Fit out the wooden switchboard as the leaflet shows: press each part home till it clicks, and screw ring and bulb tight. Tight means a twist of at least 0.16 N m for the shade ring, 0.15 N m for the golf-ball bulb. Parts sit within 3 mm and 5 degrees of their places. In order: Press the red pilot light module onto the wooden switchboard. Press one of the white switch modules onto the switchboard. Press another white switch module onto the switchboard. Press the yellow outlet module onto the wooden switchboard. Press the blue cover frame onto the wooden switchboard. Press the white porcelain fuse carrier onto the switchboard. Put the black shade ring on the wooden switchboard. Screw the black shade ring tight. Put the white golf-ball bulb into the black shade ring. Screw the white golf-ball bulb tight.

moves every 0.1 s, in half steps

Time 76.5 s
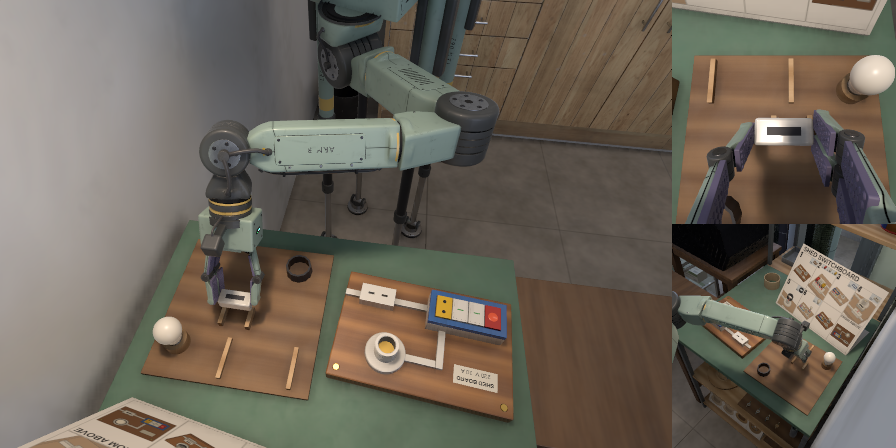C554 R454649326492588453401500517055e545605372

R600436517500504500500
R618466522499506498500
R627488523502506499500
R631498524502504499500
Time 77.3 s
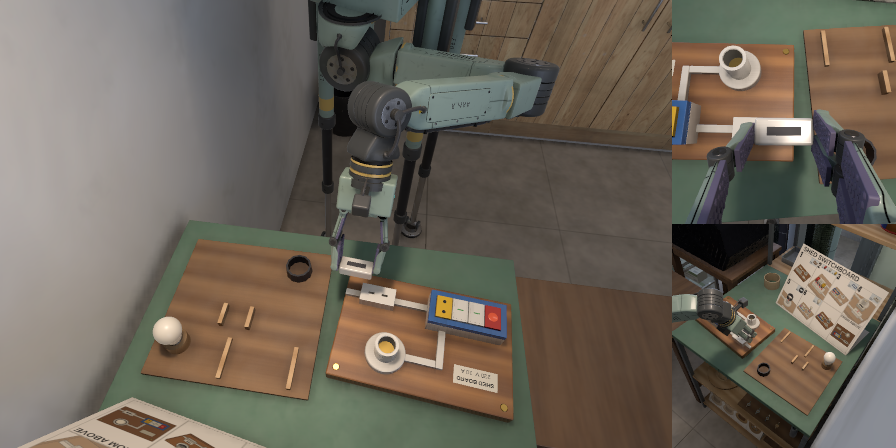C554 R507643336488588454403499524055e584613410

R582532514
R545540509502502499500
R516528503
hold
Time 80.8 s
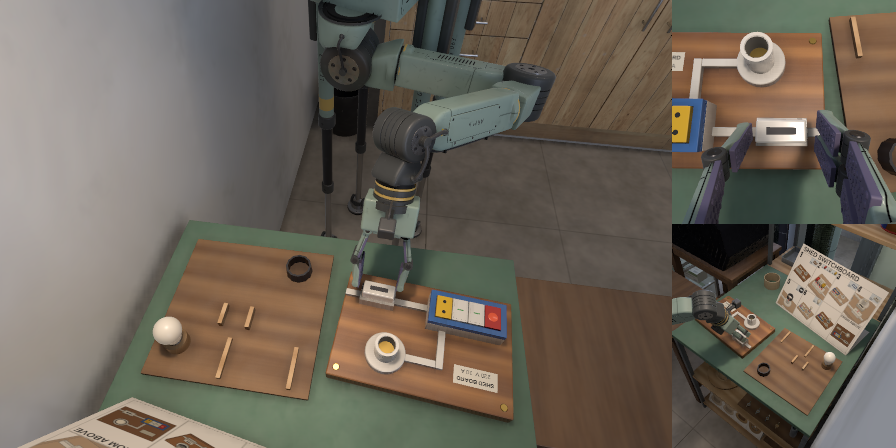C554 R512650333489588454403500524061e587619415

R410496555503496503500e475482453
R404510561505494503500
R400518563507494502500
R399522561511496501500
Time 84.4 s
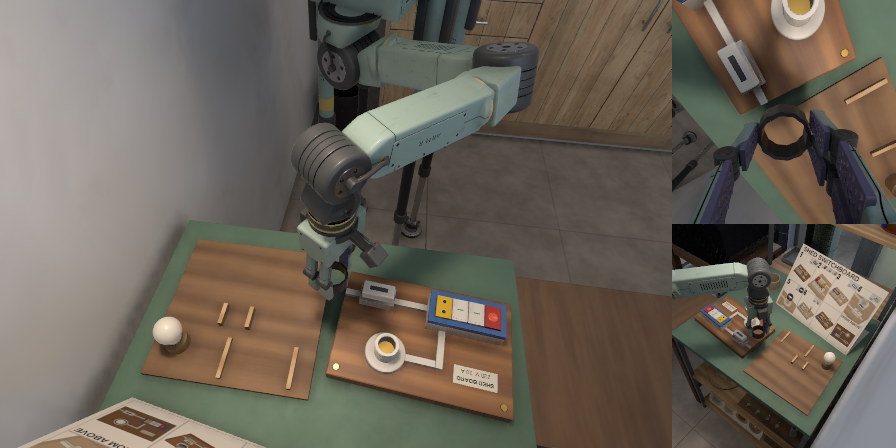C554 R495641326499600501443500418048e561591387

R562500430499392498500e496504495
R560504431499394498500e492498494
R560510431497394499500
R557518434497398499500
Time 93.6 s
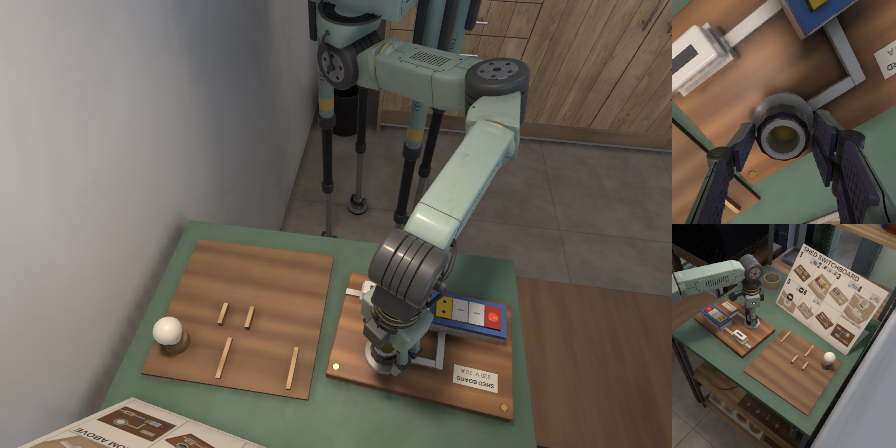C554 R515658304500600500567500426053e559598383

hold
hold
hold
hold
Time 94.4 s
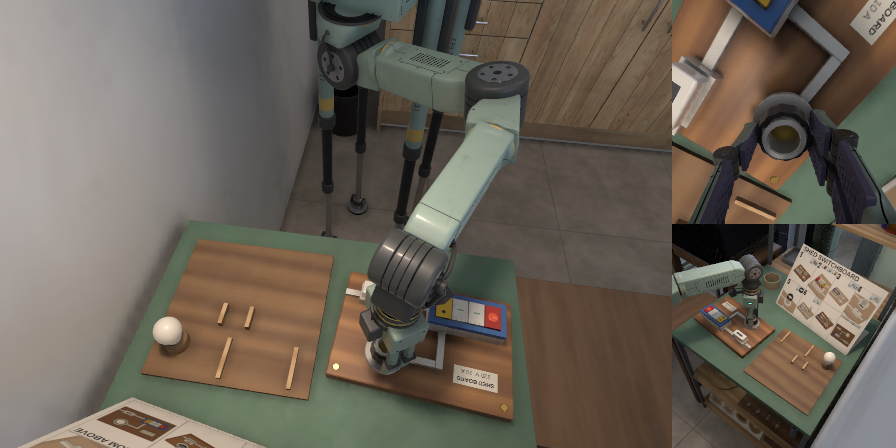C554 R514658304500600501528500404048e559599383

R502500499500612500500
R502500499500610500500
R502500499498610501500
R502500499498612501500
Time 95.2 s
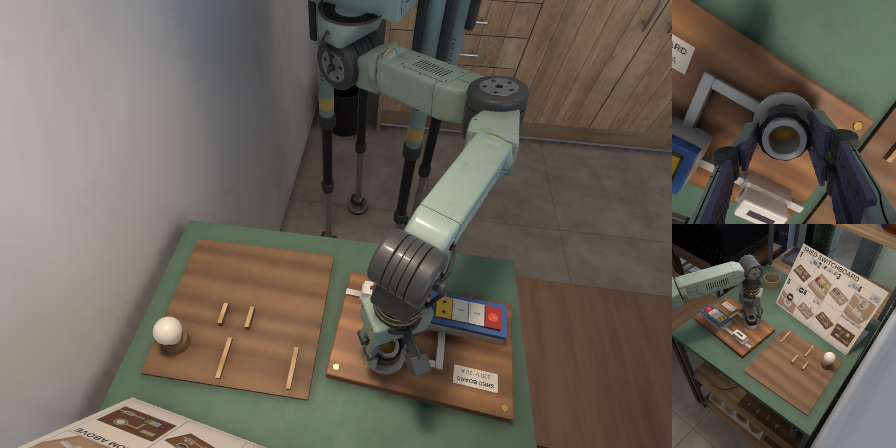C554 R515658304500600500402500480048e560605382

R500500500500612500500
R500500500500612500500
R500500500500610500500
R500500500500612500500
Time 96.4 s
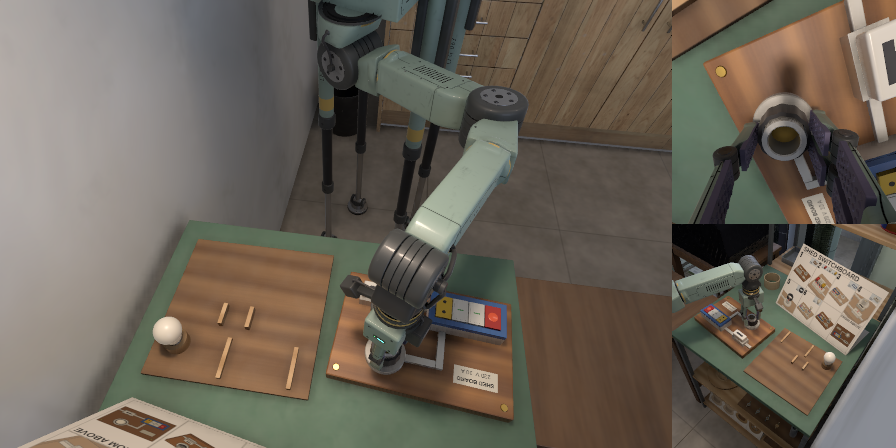C554 R515658304500600500566500575048e560609381

R500500500500612500500
R500500500500614500500
R500500500500612500500
R500500500500610500500
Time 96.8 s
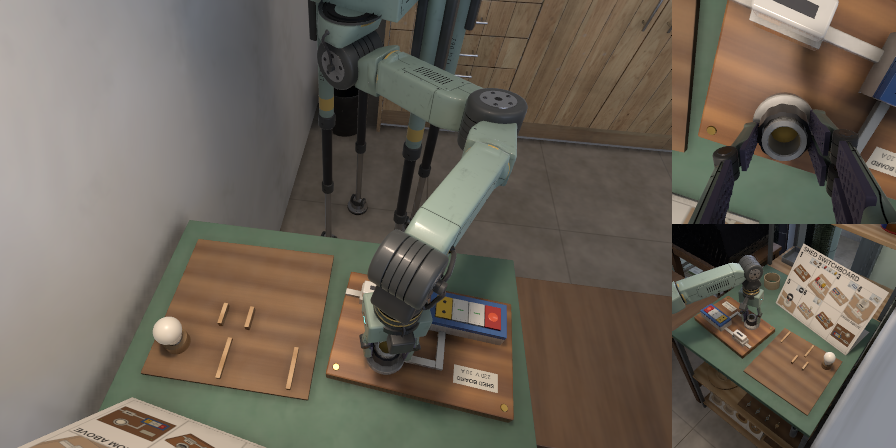C554 R514658304500600500600500501048e560610381

R500500500500604500500
R500500500500566500500
hold
hold
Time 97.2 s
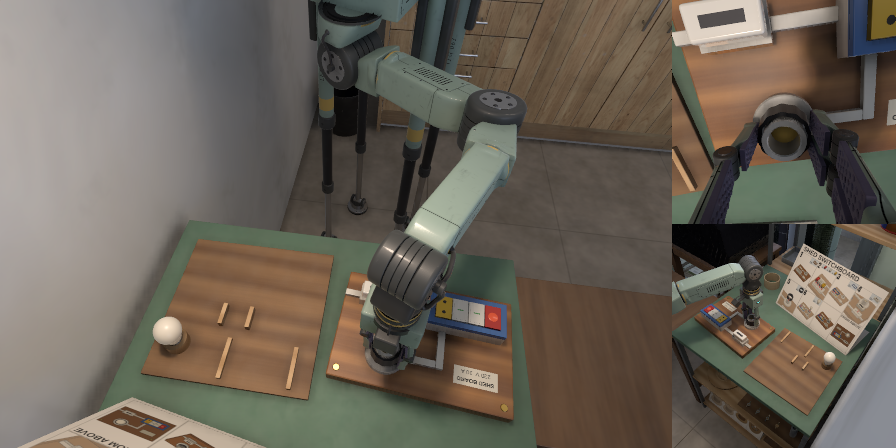C554 R514658304500600500593500462048e560610381

hold
R502500499500500500510
R502500499500500500508
hold
hold
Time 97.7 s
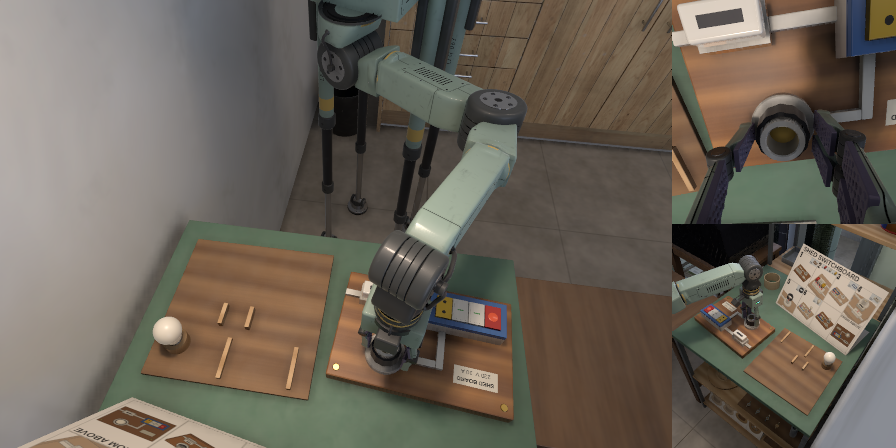C554 R515658304500600500593500462056e560610381

R498500501500476500500
R498500501500432500500e499506498
R500500500500400500500
R500500500500390500500
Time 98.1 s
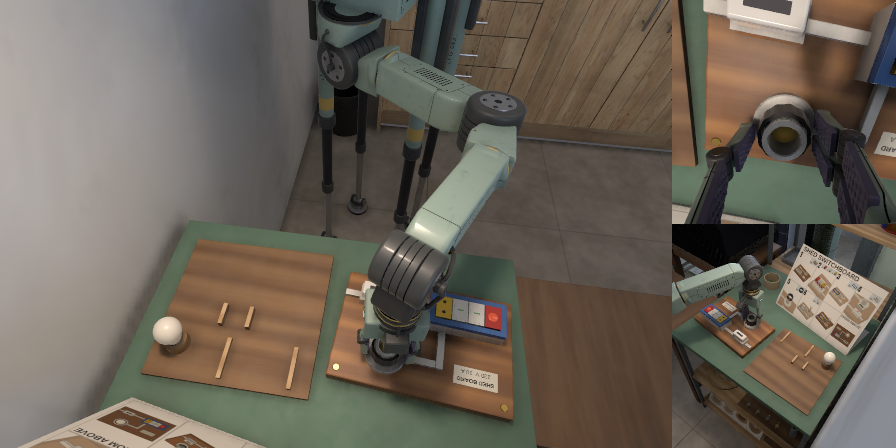C554 R514658304500600500600500504056e560611381

R500500500500386500500
R500500500500386500500
R500500500500388500500
R500500500500388500500
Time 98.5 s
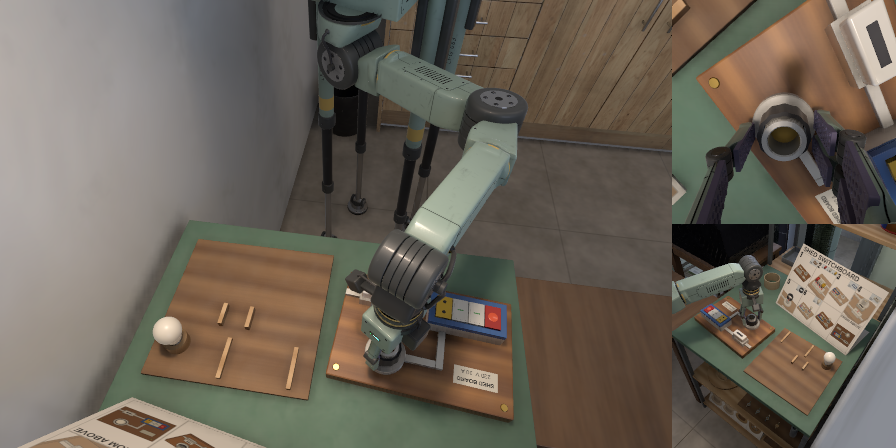C554 R515658304500600500563500577056e560610381

R500500500500390500500
R500500500500388500500
R500500500500386500500
R500500500500386500500
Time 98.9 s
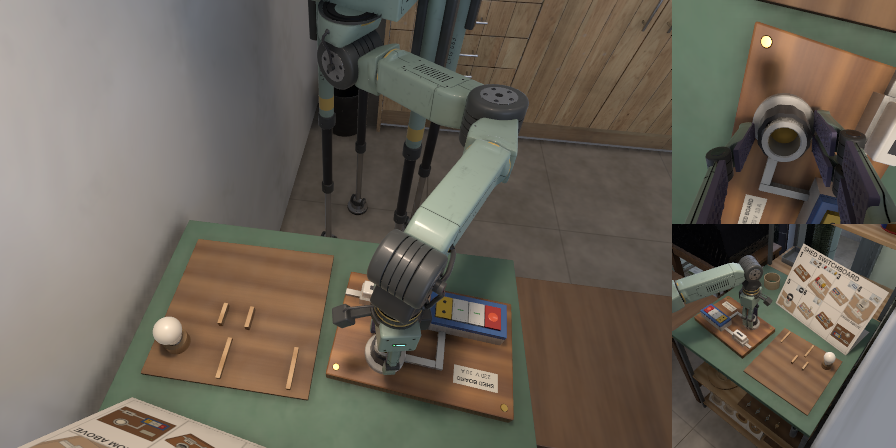C554 R514658304500600500486500599056e560608381

R500500500500390500500
R500500500500392500500
R500500500500388500500
R502500499500388500500e501498502
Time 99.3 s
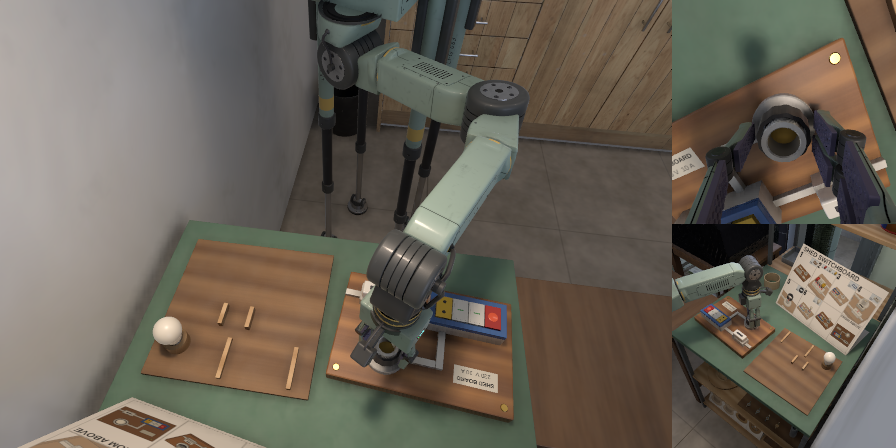C554 R514659304500600500417500556056e560606381

R502498499500390500500
R500500500500386500500
R500500500500390500500
R501500502500390500500
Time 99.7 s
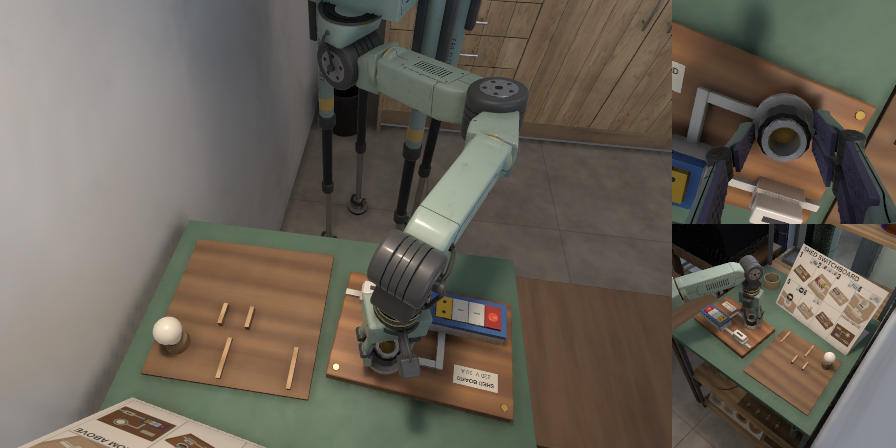C554 R515658304500600500403500477056e560605382

R500500500500388500500
R500500500500388500500
R500500500500388500500
R500500500500386500500e501496502
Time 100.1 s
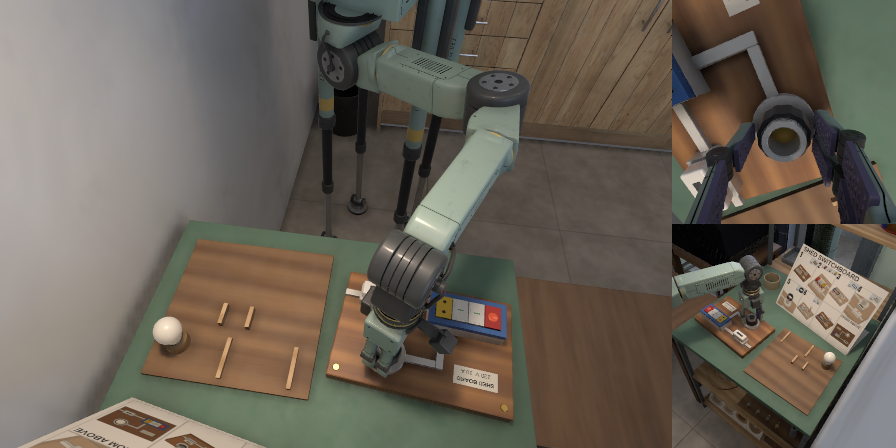C554 R515659304500600500452500412056e560602382

R500500500500388500500
R500500500500388500500
R500500500500388500500
R498498501501388502500
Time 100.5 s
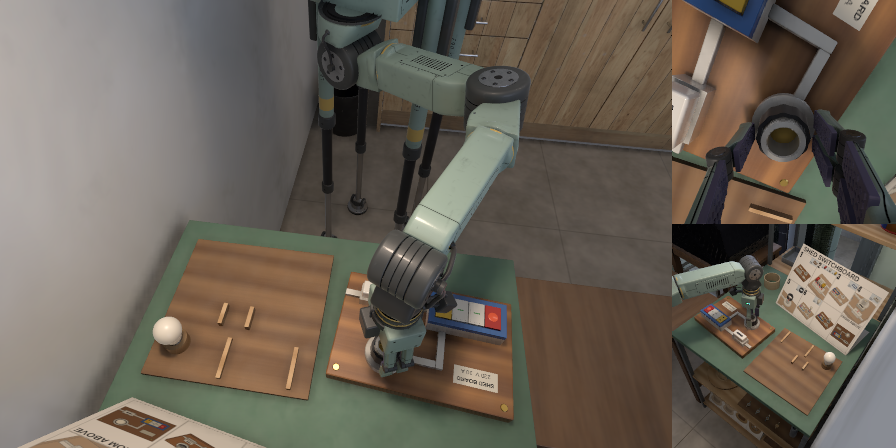C554 R515658304500600500533500406056e560601382

R500500500501416502500
R500500500500456500500
hold
hold
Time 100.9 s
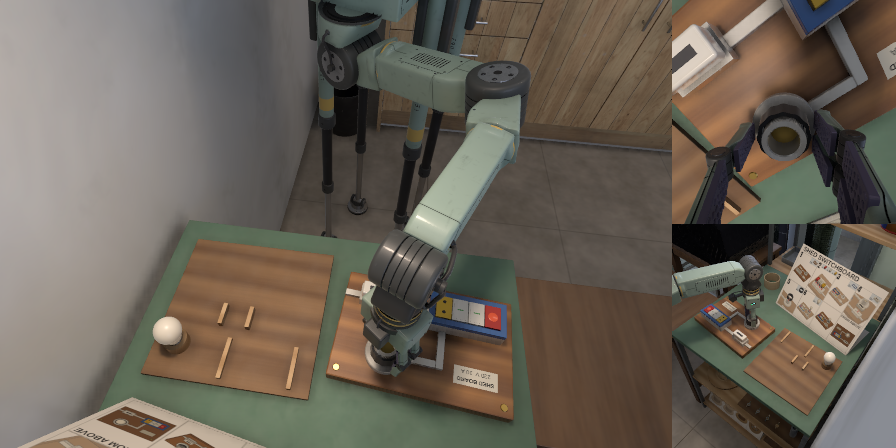C554 R514658304500600500567500425056e559599383

R500500500500500500488
hold
hold
hold
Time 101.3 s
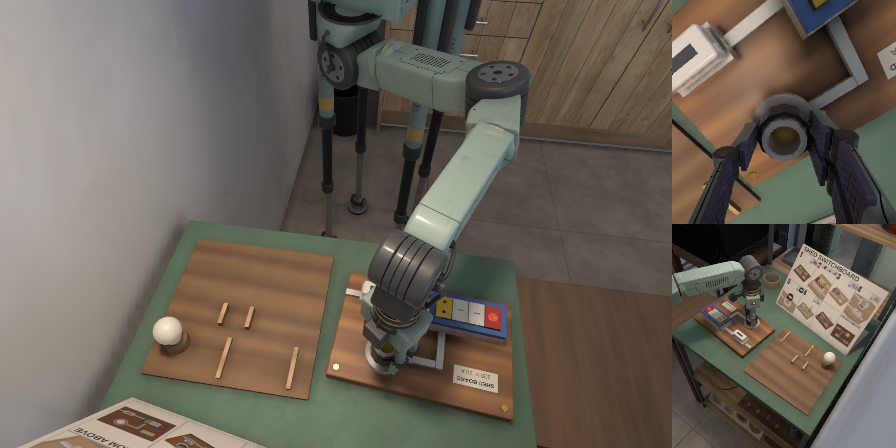C554 R514658304500600500567500426049e559599383

hold
hold
R502500499500526500500
R502500499500570500500
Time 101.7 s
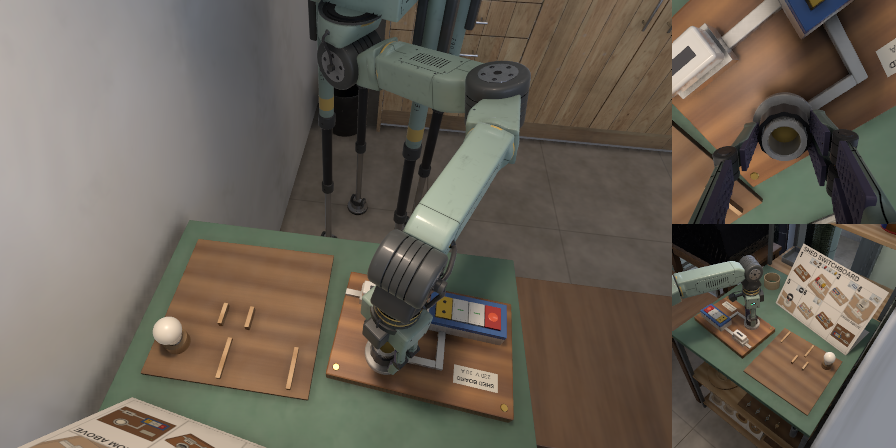C554 R514658304500600500561500421048e559599383

R502500499500600500500
R500500500500608500500
R500500500500610500500
R500500500500614500500
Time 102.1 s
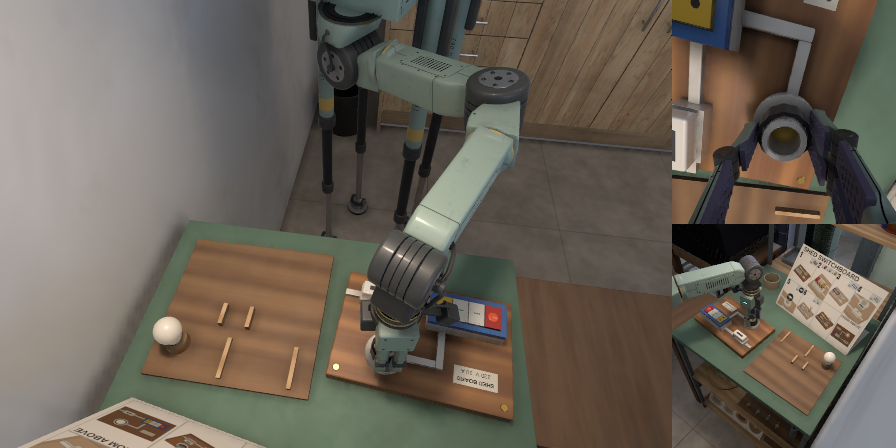C554 R514659304500600500487500401048e560602382

R502500499500610500500
R502500499500610500500
R499500498498612501500
R499500498498610501500
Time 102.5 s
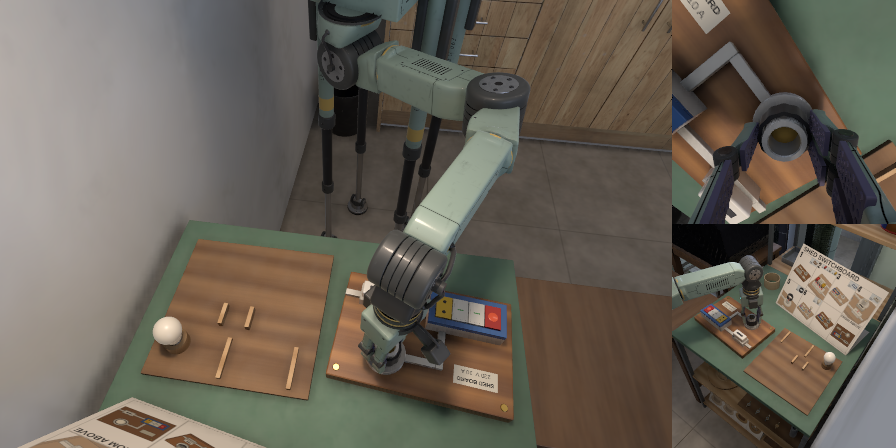C554 R515659304500600500418500443048e560604382

R499500498500612500500
R499500498500612500500
R500500500498614501500e504518499
R500500500499612503500
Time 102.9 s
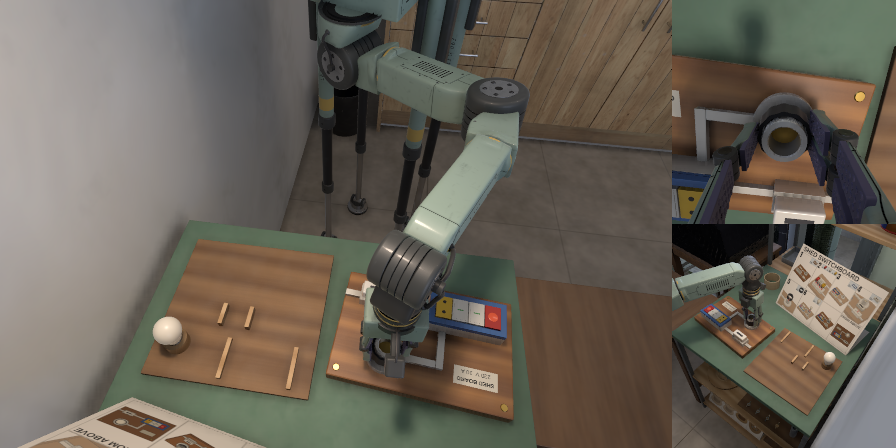C554 R515659304500600500402500522048e560606382

R500500500500612500500
R500500500500612500500
R500500500501610502500
R500500500500612500500
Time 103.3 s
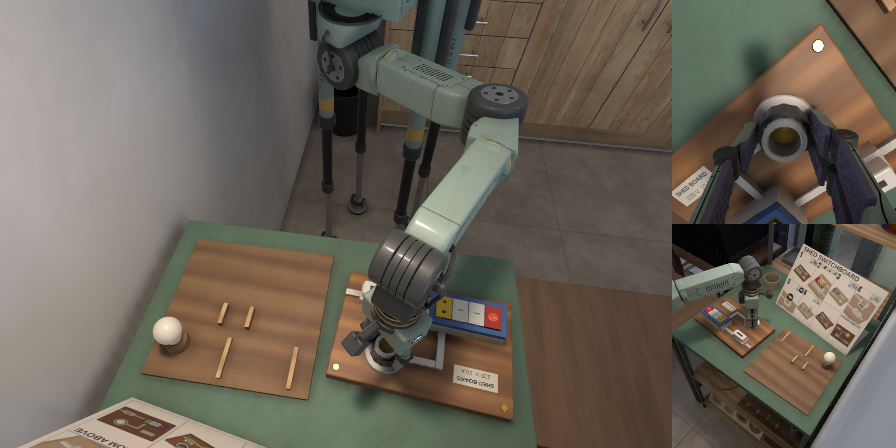C554 R515659304500600500450500587048e561608382

R500500500500612500500
R500500500500612500500
R500500500500610500500
R500500500500612500500
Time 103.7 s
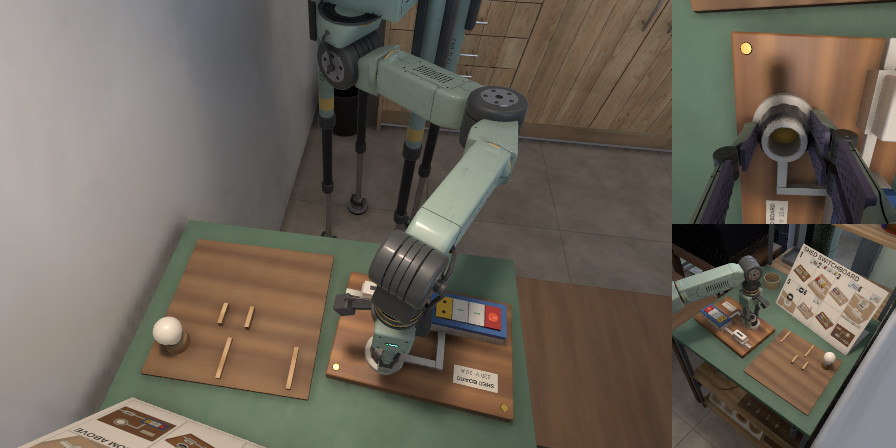C554 R515659304500600500531500595048e561609381

R500500500500612500500
R500500500500614500500
R501500502500612500500
R501500502500610500500
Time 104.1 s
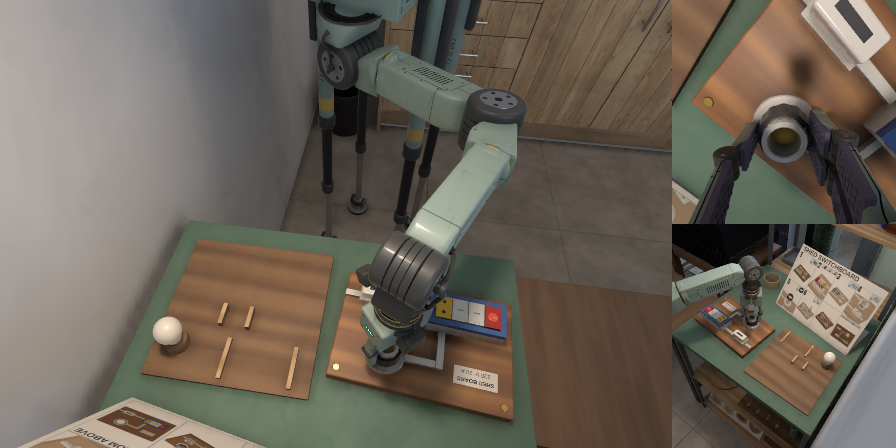C554 R515659304500600500591500541048e560610381

R501500502500610500500
R500500500500612500500
R500500500500588500500
R500500500500544500500
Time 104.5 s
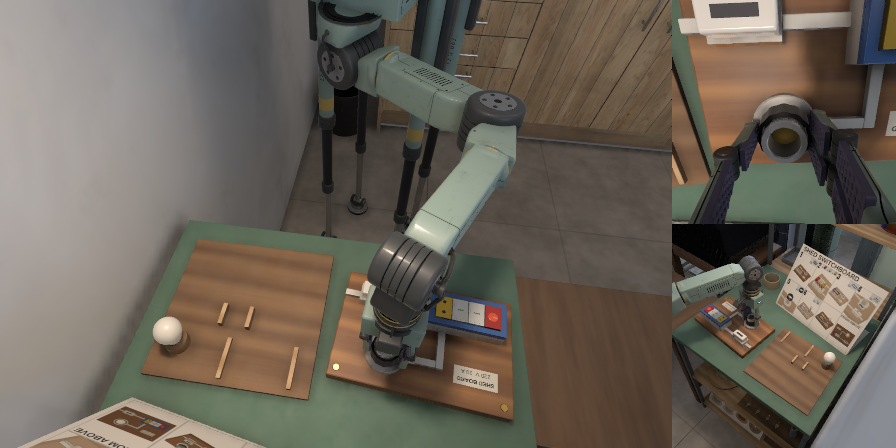C554 R514659304500600500594500466048e560611381

hold
hold
R502500499500498500510
R502500499500500500508
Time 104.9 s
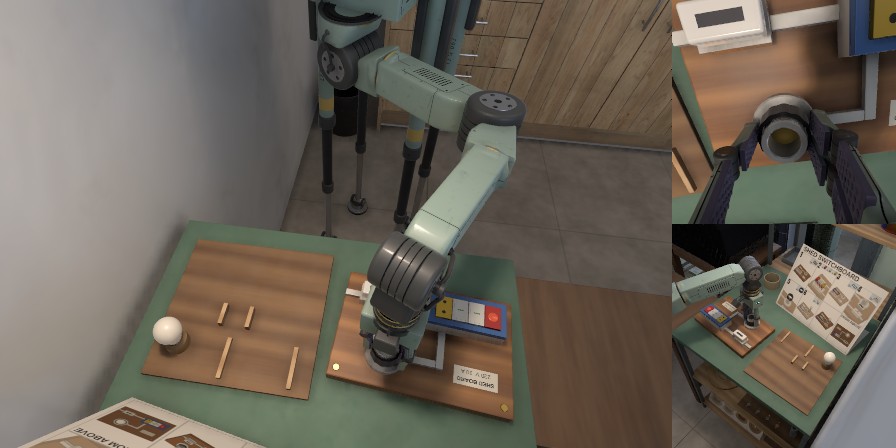C554 R514659304500600501592500462049e560611381

hold
hold
R498500501500492500500
R498500501500458500500
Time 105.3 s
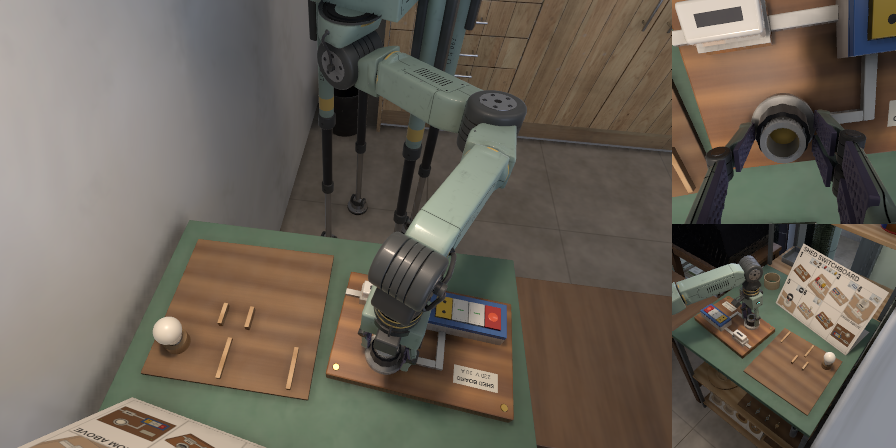C554 R515659304500600501593500464056e560611381

R500500500500420500500
R500500500500402500500e503504503
R500500500500396500500
R500500500500400500500
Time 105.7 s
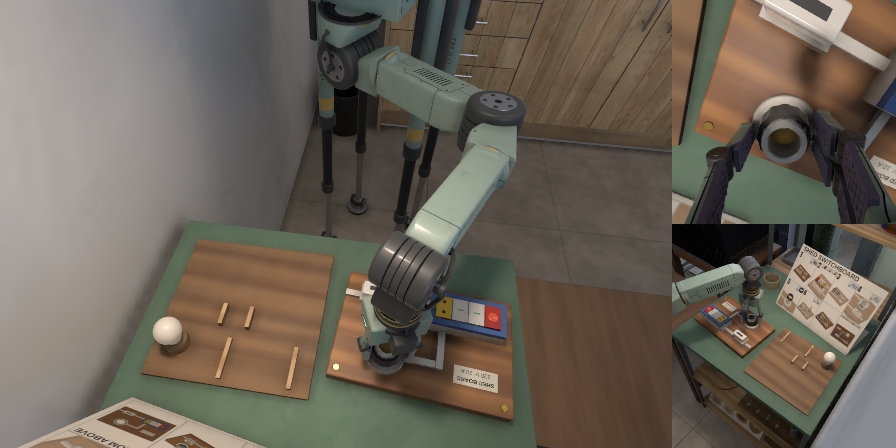C554 R515659304500600500596500529056e560611381

R500500500500400500500
R500500500500398500500
R500500500500396500500
R500500500500400500500
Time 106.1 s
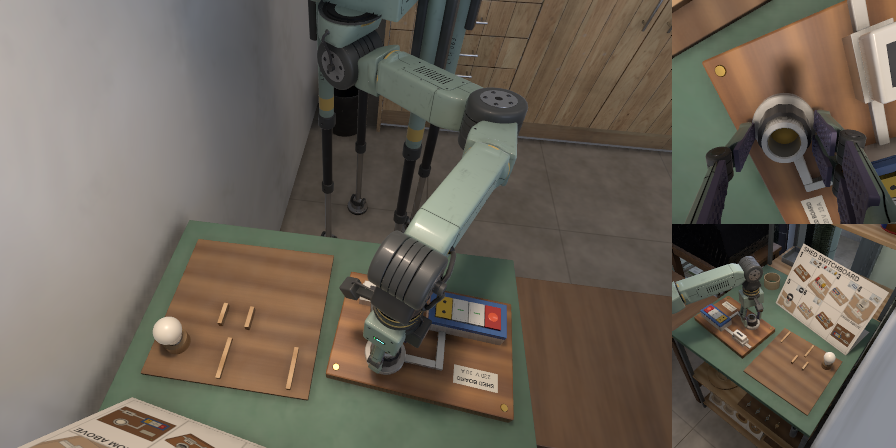C554 R515659304500600500550500587056e560610381

R500500500500400500500
R500500500500400500500
R500500500500398500500
R500500500500398500500
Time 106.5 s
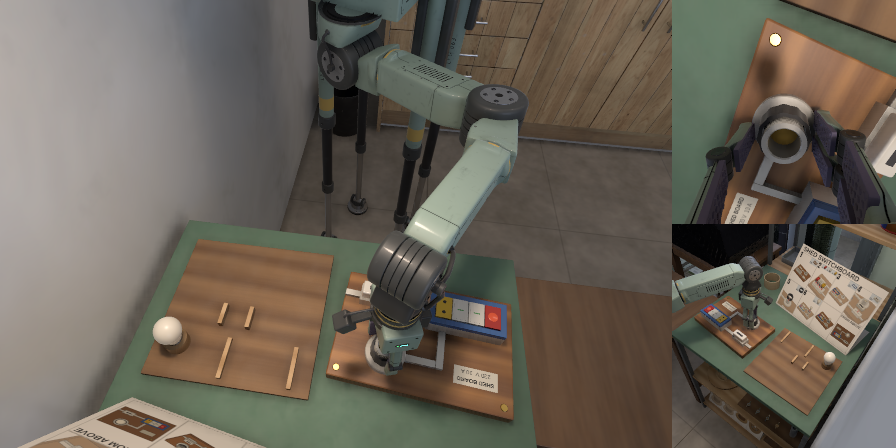C554 R514659304500600500477500597056e560608381

R500500500500406500500
R500500500500438500500e499506498
hold
hold
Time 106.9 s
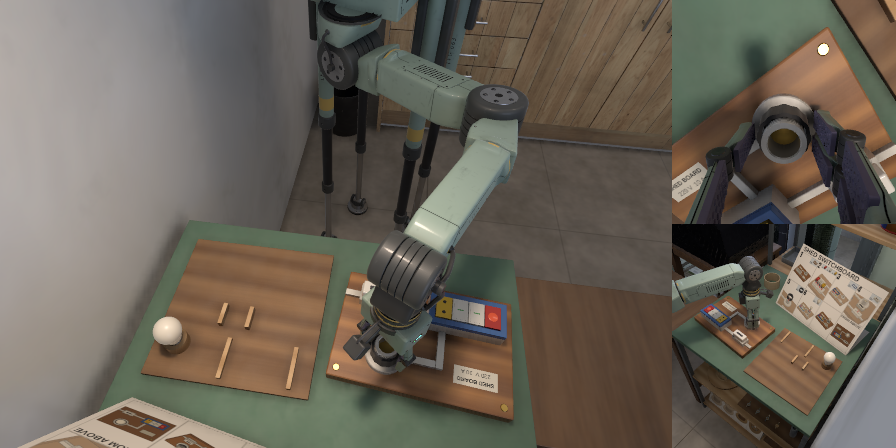C554 R514659304500600500436500577056e560609381

R500500500500500500488
hold
hold
hold
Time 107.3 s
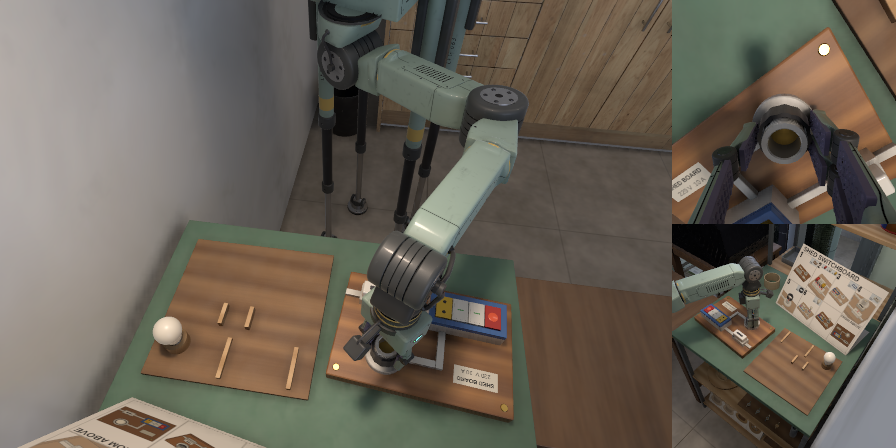C554 R515659304500600500436500577049e560609381

hold
hold
R501500502500508500500
R501500502500542500500
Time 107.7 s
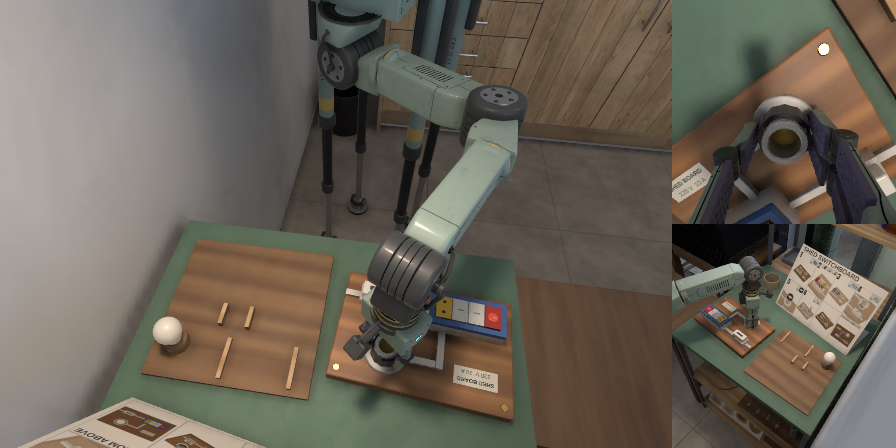C554 R515659304500600500437500578048e561609381

R501500502500580500500
R500500500500598500500
R500500500500602500500
R501500502500600500500
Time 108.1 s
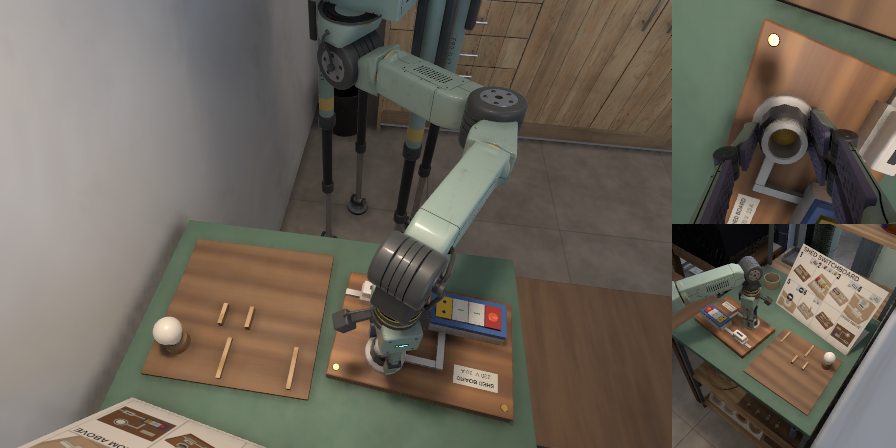C554 R514659304500600500497500600048e561610381

R501500502500602500500
R500500500500600500500
R500500500500596500500
R502500499500584500500
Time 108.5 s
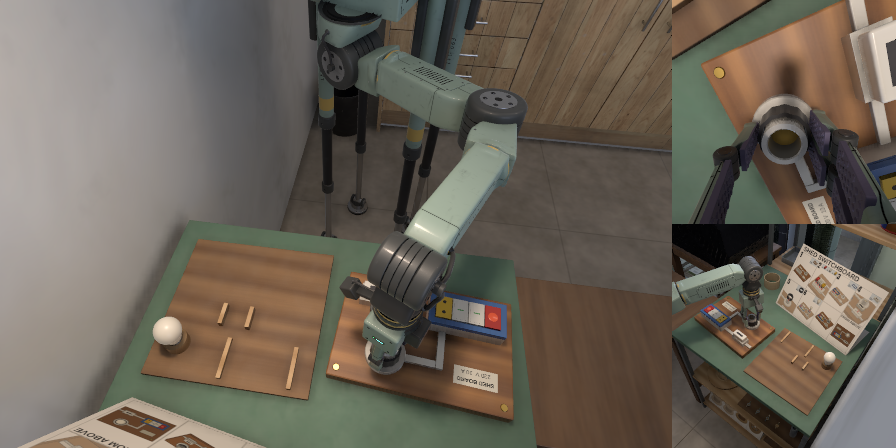C554 R514659304500600500565500576048e560610381

R502500499500572500500
R500500500500564500500
R502500499498566501505
R501500497498566501500
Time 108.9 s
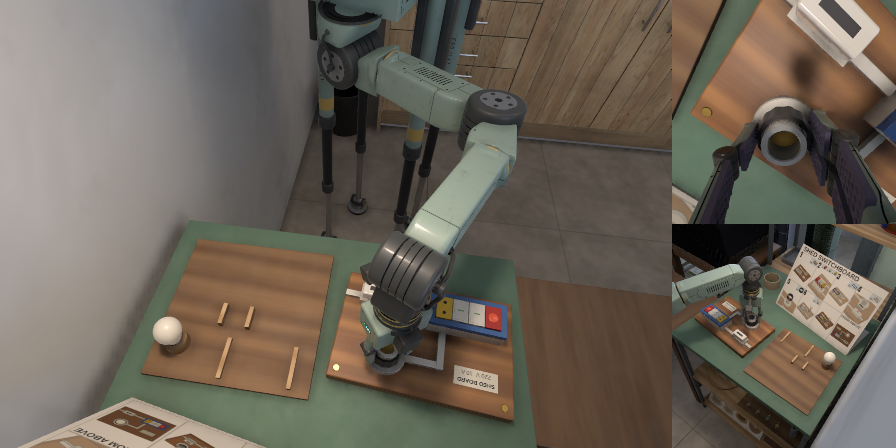C554 R515659304500600500594500535049e561611381

R500500500500562500500
R501500502500538500500
R500500500500516500500
hold
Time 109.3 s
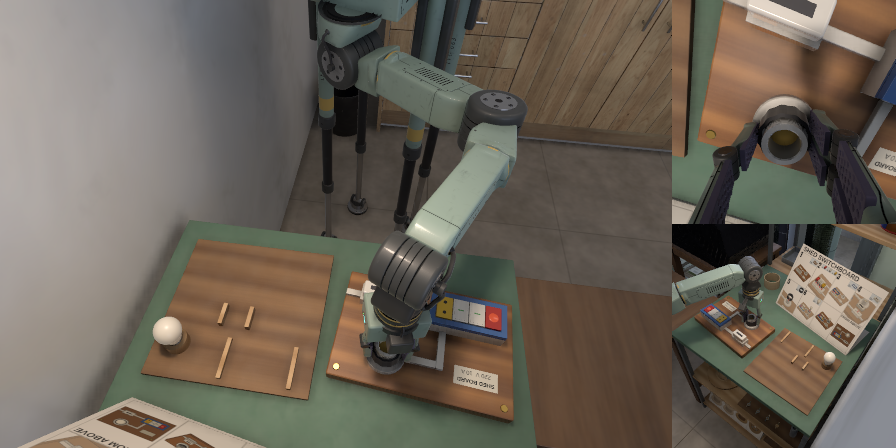C554 R515659304500600500600500508048e561611381

hold
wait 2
R501500497500502500492
hold
R499500498498514501500
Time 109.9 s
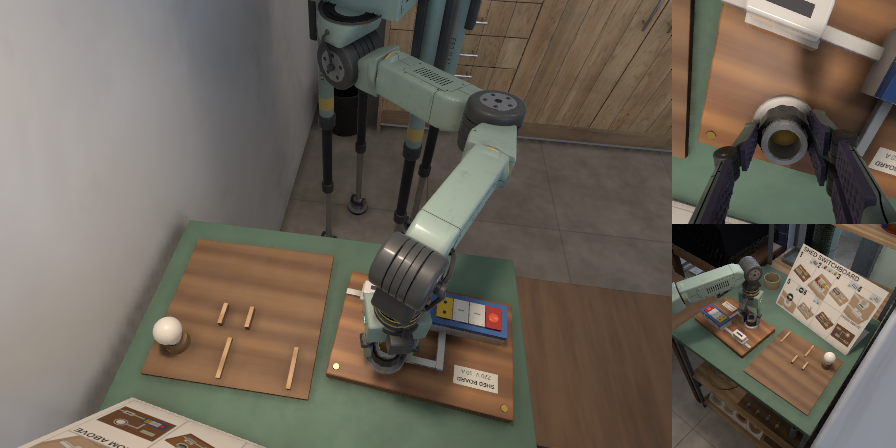C554 R515659304500600501600500507048e560611381

R499500498498538501500
R501500496498544501500
R499500496499528498500
hold
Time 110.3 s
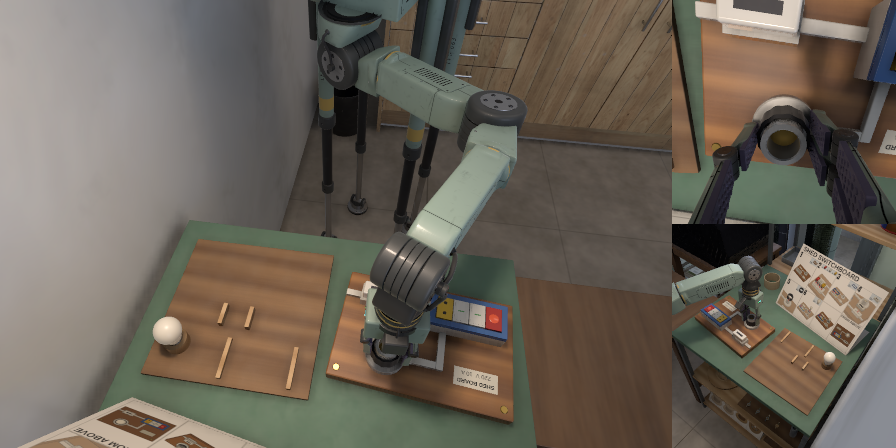C554 R515659304499600501599501487048e560611381

hold
R500500500
hold
R500500500498506501510
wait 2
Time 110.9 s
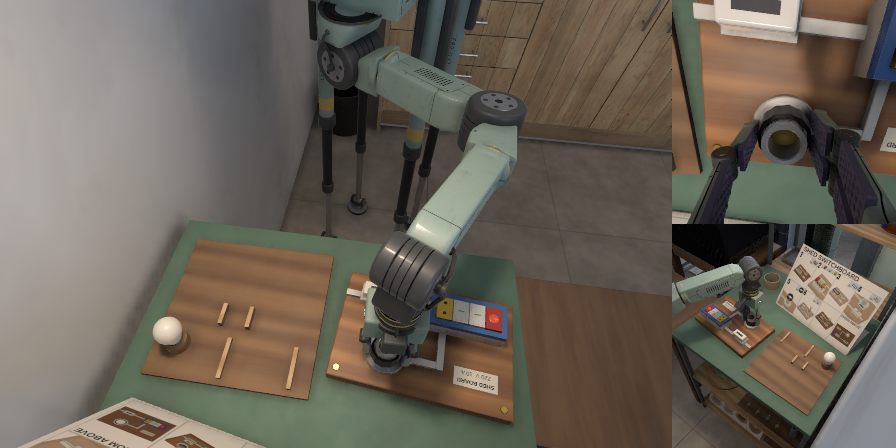C554 R515659304499600500599501485053e561611381

hold
R500486500
R500460500
R486438502494488502500
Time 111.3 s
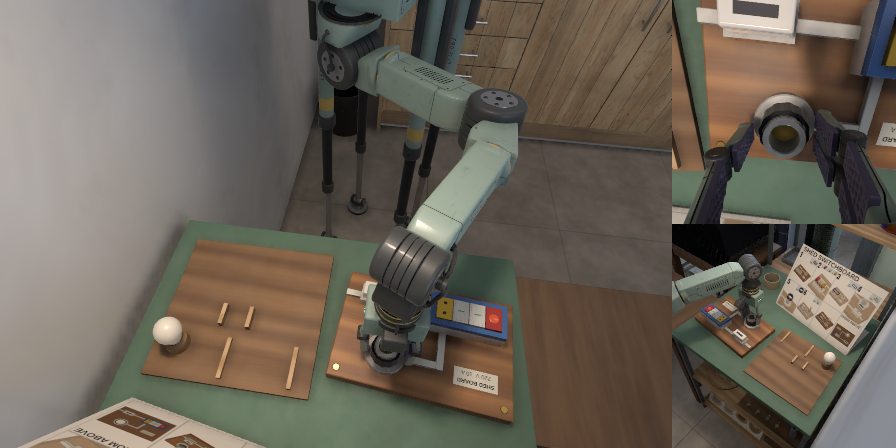C554 R515656304499600500599501484058e560609381

R464428505485466505500
R442440510477446507500
R428462512473434513500e512490513
R424482511471430520500e514506510
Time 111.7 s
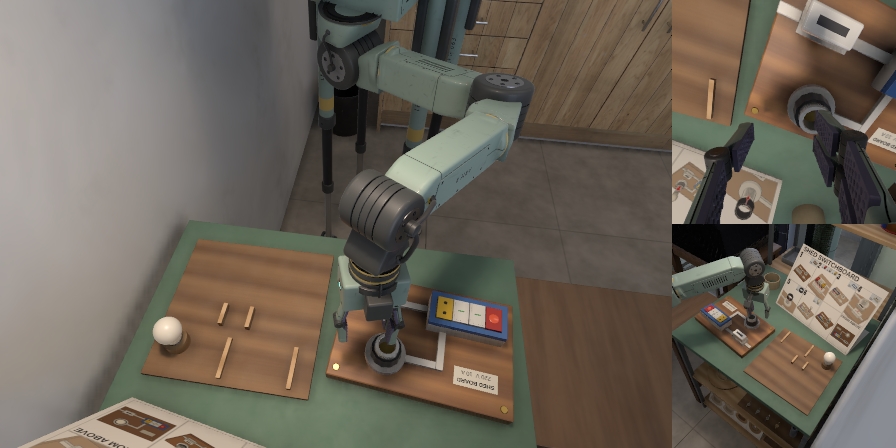C554 R503643306497599483598506519058e562604383

R424494511470430524500
R418496513472428530500
R416498514476426537500
R411500515482424543500
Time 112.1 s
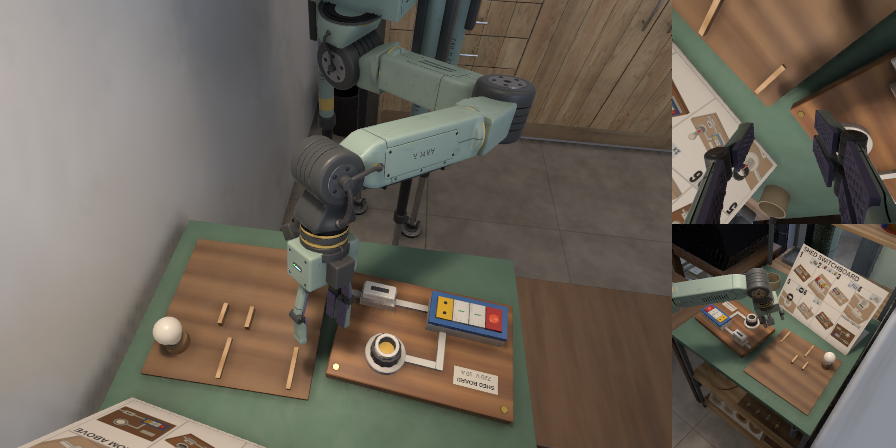C554 R486642308492591460571533562058e563605384

R405500517490422549500
R398500517498420553500e457522463
R393500519508416558500e446532456
R393500521515416560500
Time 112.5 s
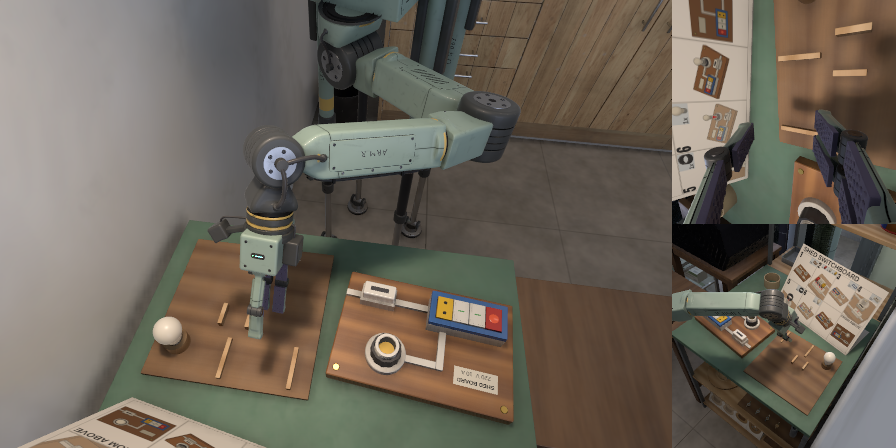C554 R464642312486586451507551586058e554610376

R395500520518418559500
R393500521520418559500
R393500521523418560500
R402502514528424548500
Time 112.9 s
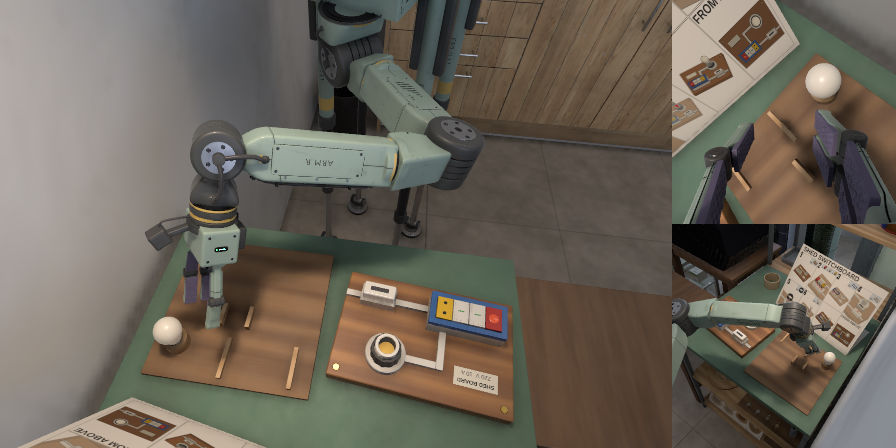C554 R441642316478585452438526574058e539615367

R410508507537434532500
R434512496541454510500
R462514487543478491500
R484512482542494481500
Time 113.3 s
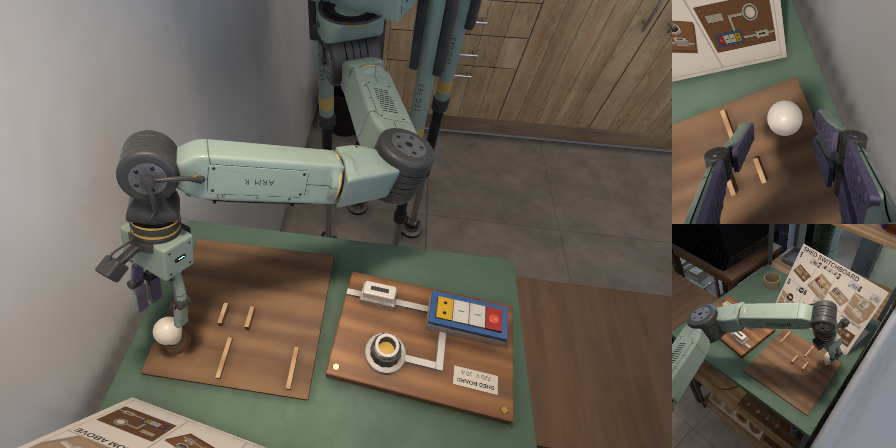C554 R426644315484595472414501551058e517615362

R490512482539500477500
R491512484535500479500e410468501
R492508488526500483500e428470506
R495502491514500491500
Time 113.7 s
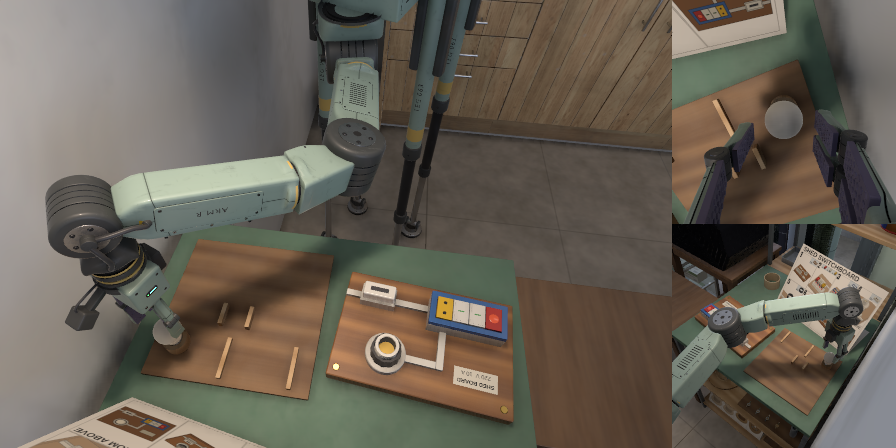C554 R424647312498600498414500550058e499608361

R499502496505500496500
hold
hold
hold
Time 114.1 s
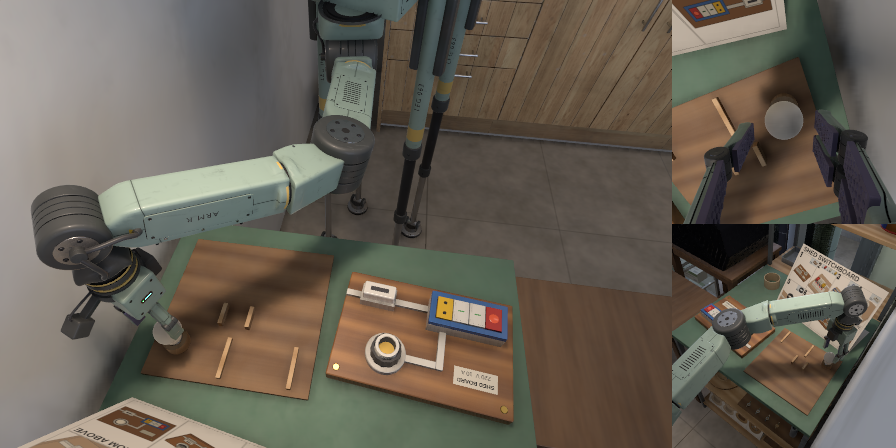C554 R424647312500600500414500550058e496608361

R500512500
R500524500
R500532500
R500530500
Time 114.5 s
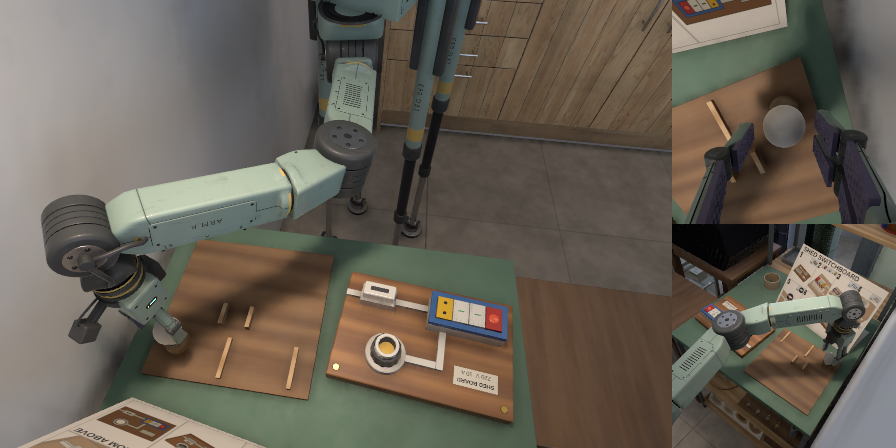C554 R424652312500600500414500550058e497610361

R500530500
R500528500498500501477
R500518500
R500506500500500500500
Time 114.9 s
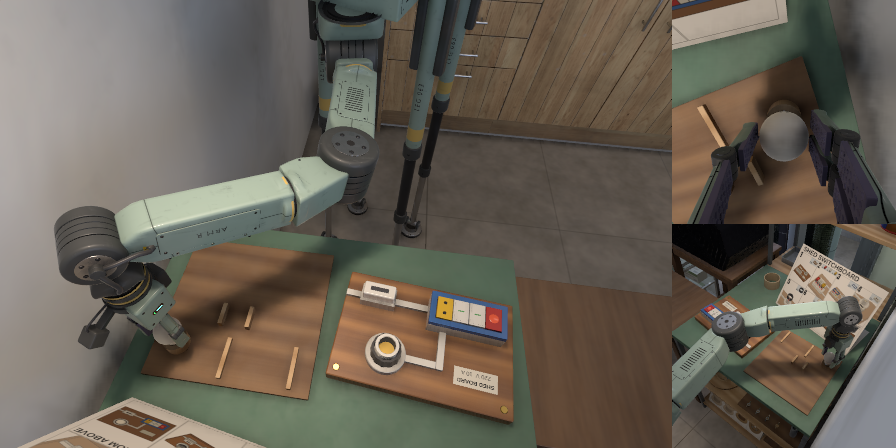C554 R424657312500600499414500550046e498613361

hold
hold
hold
R500494500
